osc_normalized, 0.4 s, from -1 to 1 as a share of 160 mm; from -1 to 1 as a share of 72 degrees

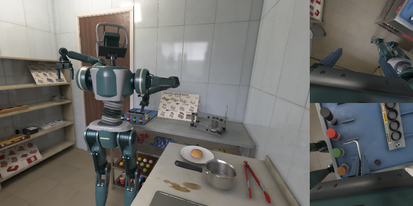R 445 -112 104, 15 31 -94, 97 -22 9, 4. L 154 472 425, 0 0 -100, 0 -100 0, 110. Base. Camera -1005 -458 519, 97 14 -22, 15 -99 3

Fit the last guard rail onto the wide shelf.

[-0.105, -0.534, 0.103, -0.050, -0.149, -0.037, 1.00, 0.000, 0.000, 0.000, 0.000, 0.000, 0.000, -1.00, 0.000, 0.000, 0.000]
